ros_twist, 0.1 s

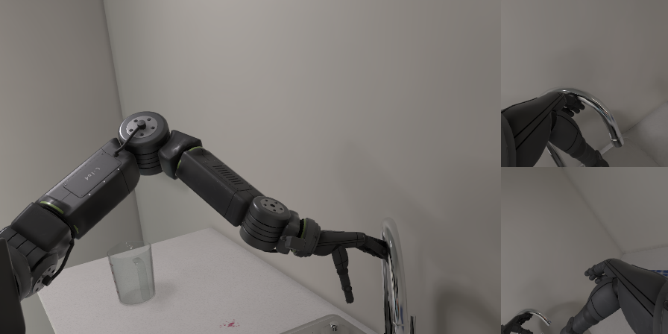R 494 -51 376, 23 96 -14, 97 -22 5, 81, tips 13 -10 103, 18 89 104, 3 90 105, -11 90 102, -24 88 86. L 612 386 285, 51 -10 -86, -73 -58 -37, 81, tips 13 10 103, 18 -87 105, 3 -90 105, -11 -90 102, -24 -88 86. Camera 727 -519 733, -31 92 -25, 95 29 -11

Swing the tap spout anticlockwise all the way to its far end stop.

right_twist: {linear: {x: 0.000, y: 0.000, z: 0.000}, angular: {x: 0.00, y: 0.00, z: 0.00}}
right_gripper: {position: 0.081}
right_thumb: {thumb_x: 0.000, thumb_y: 0.000, thumb_z: 0.000}
right_index: {index_x: 0.000, index_y: 0.000, index_z: 0.000}
right_middle: {middle_x: 0.000, middle_y: 0.000, middle_z: 0.000}
right_ring: {ring_x: 0.000, ring_y: 0.000, ring_z: 0.000}
right_little: {little_x: 0.000, little_y: 0.000, little_z: 0.000}
left_twist: {linear: {x: 0.048, y: 0.012, z: 0.000}, angular: {x: 0.00, y: 0.00, z: 0.00}}
left_gripper: {position: 0.081}
left_thumb: {thumb_x: 0.000, thumb_y: 0.000, thumb_z: 0.000}
left_index: {index_x: 0.000, index_y: 0.000, index_z: 0.000}
left_middle: {middle_x: 0.000, middle_y: 0.000, middle_z: 0.000}
left_ring: {ring_x: 0.000, ring_y: 0.000, ring_z: 0.000}
left_little: {little_x: 0.000, little_y: 0.000, little_z: 0.000}
